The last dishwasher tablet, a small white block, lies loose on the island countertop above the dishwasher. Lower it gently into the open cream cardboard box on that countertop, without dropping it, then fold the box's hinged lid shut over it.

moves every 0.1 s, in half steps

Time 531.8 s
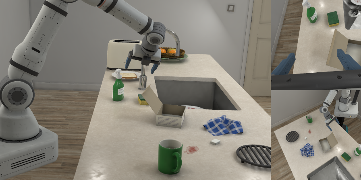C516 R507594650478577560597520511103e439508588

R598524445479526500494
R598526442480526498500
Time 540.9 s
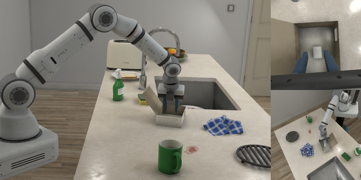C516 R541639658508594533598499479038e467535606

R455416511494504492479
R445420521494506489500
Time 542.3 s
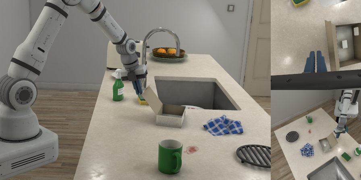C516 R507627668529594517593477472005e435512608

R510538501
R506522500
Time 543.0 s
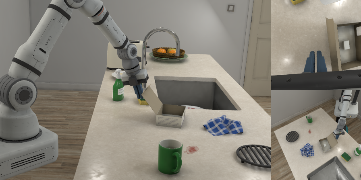C516 R509630668529594517593476472005e438515610

R528468492
R533466492
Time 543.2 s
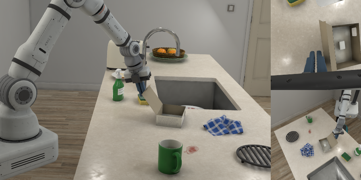C516 R511626667529594517593476472005e439514609

R545466489
R556466485500500497500
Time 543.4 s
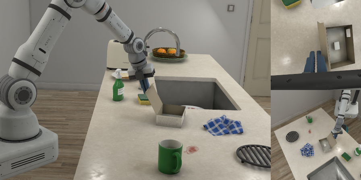C516 R515624667529594517593476472005e440514608

R563470483
R567476481
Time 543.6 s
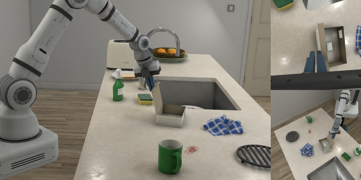C516 R523619665530594517593475472005e442515607

R570490481
R571504483501500498500
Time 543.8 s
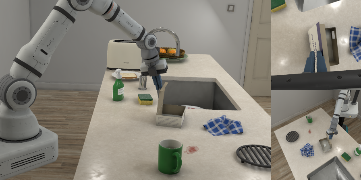C516 R530618663530594517593476472005e446517607

R571518483
R565532483
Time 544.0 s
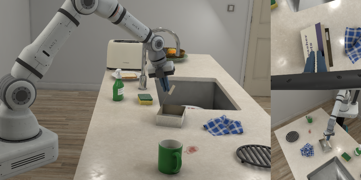C516 R536619661530594518593475472005e451521607

R557544486501500498500
R550552488
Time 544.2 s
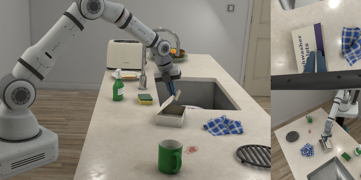C516 R545624659530594518593475472005e456525607

R538556490
R526558491500500497500
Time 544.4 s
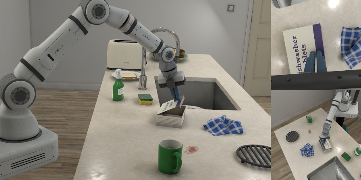C516 R549631658531593518593475472005e461529608

R515546495
R507534498
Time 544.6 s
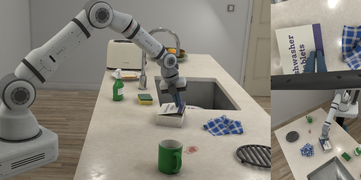C516 R551636658531593518593474472005e463532609

R503522500
R500516500
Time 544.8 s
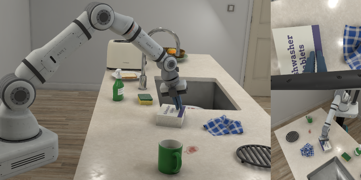C516 R551639658532593518592474472005e464534609

hold
hold
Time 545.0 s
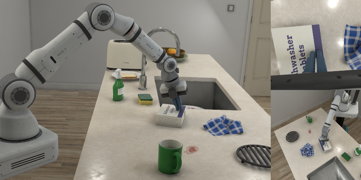C516 R551639658532593518592474472005e464534610

R500486500500500500505
R498468499500500500538
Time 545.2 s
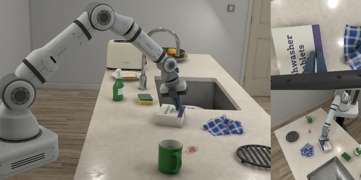C516 R551639658532593518592474472005e464534609

R494446498
R487432494500502500540
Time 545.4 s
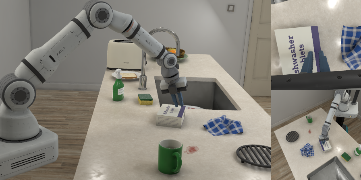C516 R551635658532593518592474472013e462531608

R476422487500500500540
R466420481500500500540
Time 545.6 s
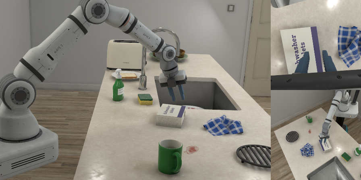C516 R549625656532593518592474472036e458526606

R465428480500500500540
R469440484500500500540
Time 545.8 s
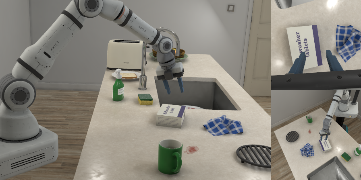C516 R545617654532593518592474471054e453521603

R476458487499500502540
R484472491499500502540
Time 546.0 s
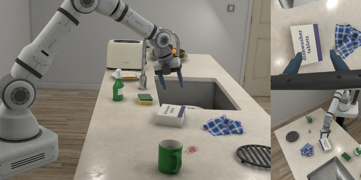C516 R542612653532593518592474471072e449518602

R493486496500500500538
hold
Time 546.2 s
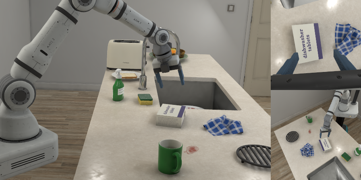C516 R541610652532593518592474472085e448517601

hold
hold
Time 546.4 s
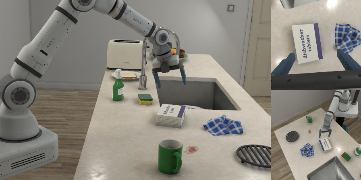C516 R541610652532593518592474471103e448517601

hold
hold
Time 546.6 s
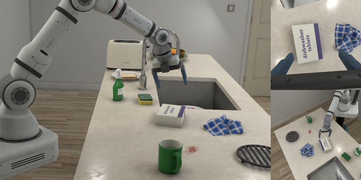C516 R541610652532593518592474471110e448517601

hold
hold
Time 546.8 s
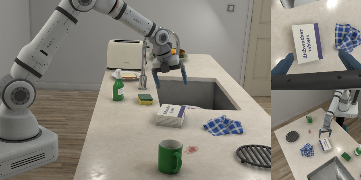C516 R541610652532593518592474471110e448517601

hold
hold
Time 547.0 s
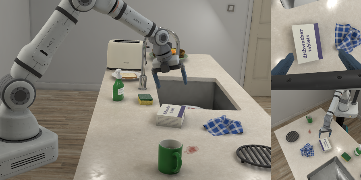C516 R541610652532593518592474471110e448517601

hold
hold
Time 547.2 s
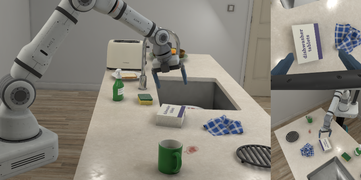C516 R541610652532593518592474471110e448517601

done
